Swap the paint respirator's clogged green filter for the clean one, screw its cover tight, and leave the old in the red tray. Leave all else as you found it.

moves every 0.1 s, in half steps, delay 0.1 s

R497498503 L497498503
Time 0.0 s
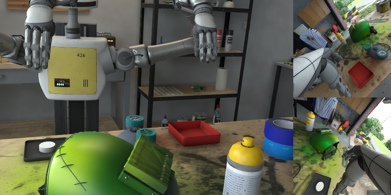C516 R432536461500600500513500401104t509490633i525612635m507613635r489613631e349516508 L547537521500600500487500599104t509510633i525388635m507387635r489387631e569534617

R501498506499498504500t501503501i500497501m500496500r500496500 L496506501500504500500t501496501i500504501m500504500r500504500
R505498512498492508500t501507501i500493501m500493500r500493500 L493516496500510500500t501493501i500507501m500507500r500507500
R515498524495484519500t502510500i500490500m500490500r500490500 L486538488500520500500t501491500i500509500m500510500r500510500
R525500539492476531500t502510500i500490499m500490500r500490500 L480562481500530500500t502490500i500509500m500510500r500510500
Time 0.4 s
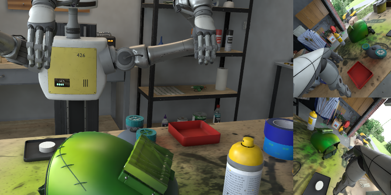C516 R433536463492600498519500402091t510498634i525604636m506605635r489606631e352514508 L546541520500600500496500600091t510502634i525396636m506395635r489394631e570537616

R538500555488466542500t501509499i500492499m500495500r500495500 L474588473500542500500t502490500i500510500m500511500r500510500
R545500569483458551500t500511501i500495501m500495500r500495500 L468608463500552500500t500494500i500503500m500503500r500505500
R549500578476454554500t500499500i500499500m500499500r500499500e561444529 L463612458498558501500t501480500i499511500m500506500r500504500
R550502582472454553500t500501500i500499500r500497500e559440535 L460600455498560501500t500499500i500500499m500502500
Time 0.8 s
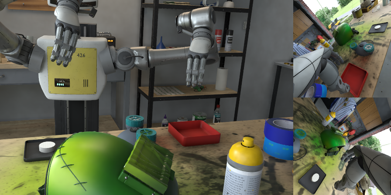C516 R442537476461589478547499412073t512508634i525596636m506598635r489598631e363505513 L540563512500600501532499595069t512490634i524405636m506404635r489403631e572549611

R550506582467454550500t500513499i500492500m500497500e557438543 L458576455498560501500t500497500i500501500m500503500e498576423
R549512576464452545500t500500499i500499500m500498500e555444544 L456552452498560500500t499508500i501497500m500499500
R547524569461452540500t499496500m500498500r500499500 L456530452498560500500
R547538559463454532500m500499500 L456508452498558501500
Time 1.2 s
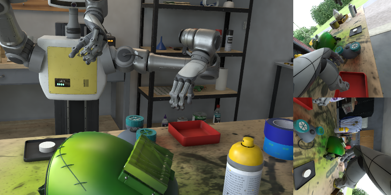C516 R451538489448565444573500431067t512511634i525593636m506597635r489597631e373494520 L532576503500600501567499574069t512490634i525406636m506406635r489405631e571560598

R549554551470454521500 L458500453500558502500t500502499
R551568544478452513500 L458498453500560500500
R551576537488452505500 L458496453498560500500
R552582533498452501500 L458496455498558500500
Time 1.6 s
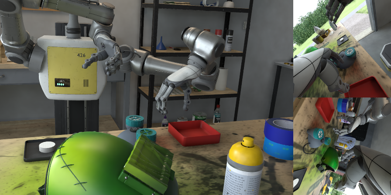C516 R464550498465542417592500461073t511506634i525595636m506596635r489596631e382493523 L524577492500600500593500537072t511493634i525405636m506405635r489405631e565566575

R553584528500452498500 L458498455500558500500e452474410
R554582524500452498500 L458498455500558498500e454450421
R552580523502452499500e501536478 L460496455499558498500e449440422
R550578525502452499500e496570460 L460496455498558500500e439438421
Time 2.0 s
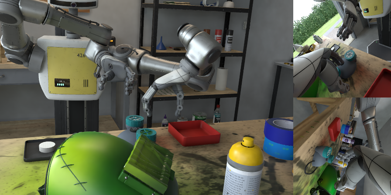C516 R477568503496541409600501496073t511506634i525595636m506596635r489596631e385502518 L515577481500600501600500493072t511493634i525405636m506405635r489405631e555561556

R544568523502456499500 L462494455498558500500e429436419
R534558514502462499500 L460498455498558500500e420442423
R522540510500472498500 L464498462498554500500e418442430
R515522508500482498500 L470496470499546498500e419432443
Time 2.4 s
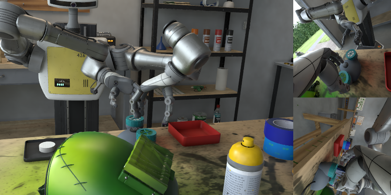C516 R487583508523542412597501526073t511506634i525595636m506596635r489596631e385514511 L507577471499600501587501451072t511493634i525405636m506405635r489405631e540548539

R507510506 L478494480499534498500e430434458
L486496488498520500500e449450475
L493498494498510500500e467474484
hold
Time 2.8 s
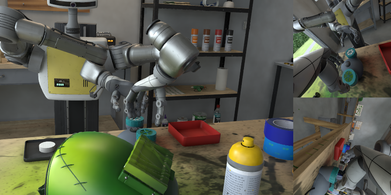C516 R489585509528542414595500531073t511506634i525595636m506596635r489596631e385518510 L503576466499600500573501432072t511493634i525405636m506405635r489405631e526534531

hold
hold
hold
hold
R497498503500498500500 L495496505
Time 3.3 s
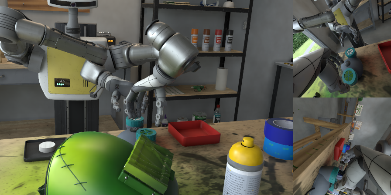C516 R489585508528542414595500531073t511506634i525595636m506596635r489596631e385518510 L503577466499600500573500432072t511493634i525405636m506405635r489405631e526534531

R497496503 L494496507
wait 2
L497496503
R496498501
L497498503
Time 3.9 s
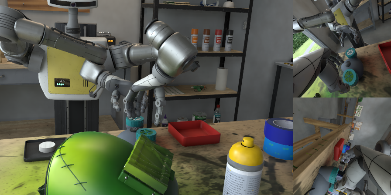C516 R489585509529542414595500532073t511506634i525595636m506596635r489596631e384517510 L503576466499600500573500432072t511493634i525405636m506405635r489405631e526533531

R499500498 L497508503
R502504490 L498518501
R506512477 L498536500
R509516465 L498552500t500498501m500501500r500501500
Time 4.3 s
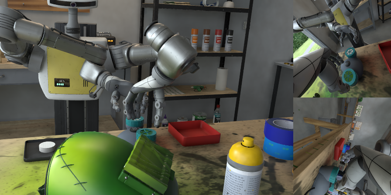C516 R489585507528542414595500532073t511506634i525595636m506596635r489596631e384518509 L503578466500600500573500432072t511493634i525405636m506405635r489405631e527535531

R510518459 L498548500t501494501i500503500m500505500r500505500
R510518461i500499500m500499500r500499500 L498534501t501491500i500507500m500508500r500508500
R507514473500500498500t501504500i500496500m500495500r500495500 L497516503t502490500i500510500m500510500r500510500
R504508483t501507500i500492500m500492500r500492500 Lt501491500i500511500m500510500r500505500
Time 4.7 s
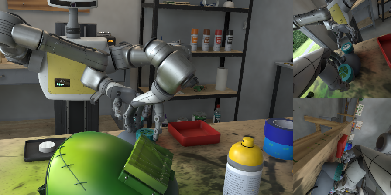C516 R492590499528542414595501532073t511506634i525595635m506595635r489596631e384522508 L503588466499600500573500432062t512488634i525409636m506410635r489410631e528540531

R500502492t502510500i500490500m500490500r500490500 Lt500502500i500505500m500505500r500505500
Rt502509500i500495500m500495500r500495500 Lt500497499i499502499m500501499r500505500
R498498501t501503500i500501500m500495500r500495500 Lt501480497i499509498m500504498
Rt500509499i500494499m500497499r500496500 Lt503465493i499516497m500508498
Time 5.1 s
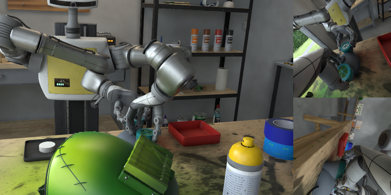C516 R493591496529542414595500532057t513514634i525587636m506587636r489586631e384523507 L503589466499600500573500432056t512487634i525416636m506415636r489418631e528541531

Rt501524496i499485498m500493498r500496500 Lt504461490i498520496m500511498
Rt503537490i498478496m500489497 L497496503500490500500t504460489i498522495m500513497e498494501
Rt503537490 L497496503500474500500t504461489i498523495m500514497r500503500
Rt503536491i498478496m500486497r500498500 L497496503500446500500t503462489
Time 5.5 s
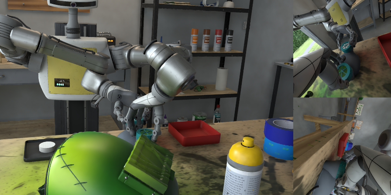C516 R493591496529542414595500532053t513516634i525586635m506586635r489582631e384523507 L503589466500600500575500434052t513483634i526416635m506415635r489420631e529540531

Rt502532492i499479496m500487497r500497500 L497496503500422500500t503465491i497521496m500513497r500502500
Rt502529494i499481497m500488498 L499496504500406500500t503468492i497519496m499512497e572484565
Rt501524496i499484498m500491499 L499496504498400501500t502471494i497518497m499511498
Rt501520497i499487499m500492499 L497496503498398501500t502473494i497516497m500510498
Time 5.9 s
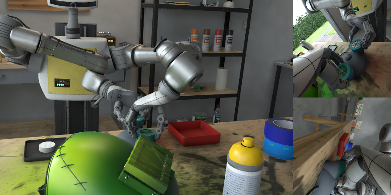C516 R493591496529542414595500532053t513516634i525586635m507586635r489579631e383523507 L503589466501600501598499481052t513483634i526416635m506415635r489423631e541537542

Rt500516498i499489499m500493499 L497496503498398501500t502475495i498516498e553462579
Rt500515498i499490499 L498496501498398501500t502476495i498515498m501509498
Rt501516498 L500496502498400500500t502475495
Rt501518497 L497496503498408500500t502474495i498516497e508450541
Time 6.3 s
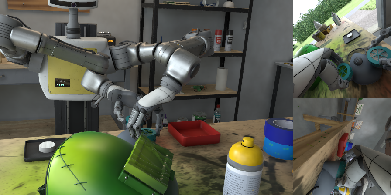C516 R493591496529542414595500532054t513515634i525586636m507586636r489579631e383524507 L503589466501600501578499562052t513484634i526416636m507415635r489423631e554527562

Rt501520497i499488499 L495496503496416501500t502472494i498517497m500510498
Rt501520496i499488498m499492498 L495496503496416499500t502471494i498518497m500511498
Rt501521496i499487498 L495496503498412500500t502470494
Rt501521496 L495496503498410500500t502470494e483496475
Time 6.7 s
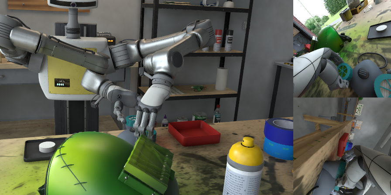C516 R493591496529542414595500532054t513515634i525585635m506585635r489579631e383523507 L503589466500600501524499597052t513484634i526416635m507415635r489423631e554521566

Rt501523496i499487498 L496498501499404498500t502470494
R498498501t501523496 L496496501500400498500t502471494e458488444
Rt501523496m500492498 L496496501500402498500t502471494
Rt501523496i499486498 L498496501500410498500t502478496i498513498m500508498
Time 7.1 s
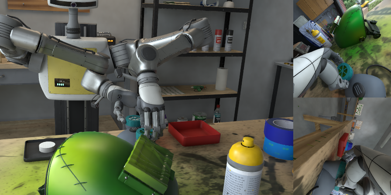C516 R493591496529542414595500532054t513515634i525585635m506585635r489579631e383523507 L503589466499600500454499589052t513483634i526416636m507415635r489423631e546519556

Rt501523496 L498496501501432496500t500492499i499504499m500503499e449488446
Rt501524496 L498496501501456496500t500501500i500499500m500499500
Rt501524496 L498496501500478498500r500499500
Rt501523496 L498496501500496498500i500499500m500499500r500498500
